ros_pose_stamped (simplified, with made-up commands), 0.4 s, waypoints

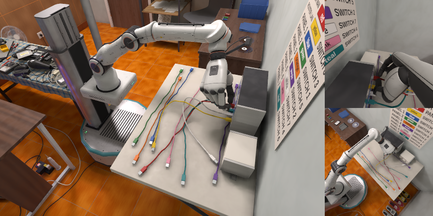R 860 -209 118, 46 -7 -89, -17 -98 -1, 0, tips 24 52 154, 27 81 157, 9 64 89, -14 60 79, -31 60 73. Base. Camera 835 -800 698, -29 62 -73, 93 37 -5
pose: {position: {x: 0.8599, y: -0.2087, z: 0.1184}, orientation: {x: 0.967, y: -0.086, z: 0.239, w: 0.015}}
gripper: {position: 0.0000}
thumb: {thumb_x: 0.0240, thumb_y: 0.0519, thumb_z: 0.1543}
index: {index_x: 0.0269, index_y: 0.0814, index_z: 0.1566}
middle: {middle_x: 0.0088, middle_y: 0.0645, middle_z: 0.0888}
ring: {ring_x: -0.0141, ring_y: 0.0601, ring_z: 0.0794}
little: {little_x: -0.0312, little_y: 0.0597, little_z: 0.0725}
base: {forward: 0.0000, left: 0.0000, turn_left: 0.000}

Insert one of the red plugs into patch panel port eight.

pose: {position: {x: 0.8476, y: -0.2101, z: 0.1141}, orientation: {x: 0.967, y: -0.085, z: 0.238, w: 0.015}}
gripper: {position: 0.0041}
thumb: {thumb_x: 0.0240, thumb_y: 0.0494, thumb_z: 0.1546}
index: {index_x: 0.0268, index_y: 0.0839, index_z: 0.1569}
middle: {middle_x: 0.0089, middle_y: 0.0645, middle_z: 0.0887}
ring: {ring_x: -0.0142, ring_y: 0.0604, ring_z: 0.0790}
little: {little_x: -0.0301, little_y: 0.0588, little_z: 0.0732}
base: {forward: 0.0001, left: 0.0000, turn_left: 0.000}
